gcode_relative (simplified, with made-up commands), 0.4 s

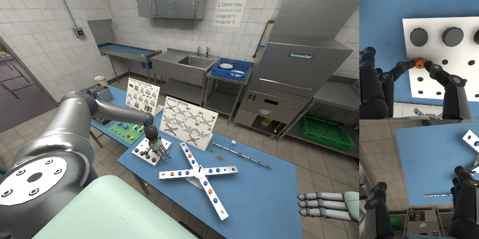R 397 -322 335, 0 0 -100, 0 100 0, 126, tips 0 -75 145, 23 74 147, 0 74 147, -23 74 147. L 434 396 39, 0 -8 -100, 8 99 -8, 17, tips 0 19 144, 23 -85 142, 0 -15 146, -23 -84 143. Base. Head 30 43. Camera 126 42 786, 63 37 -69, 50 -86 0

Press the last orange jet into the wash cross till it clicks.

T1 G91 G1 X0.4 Y0.2 Z-0.1
T2 G91 G1 X3.6 Y-7.6 Z39.7 A0.0 B0.0 C0.0 S2.1
T2 M100 (index) 0.0 6.6 3.3
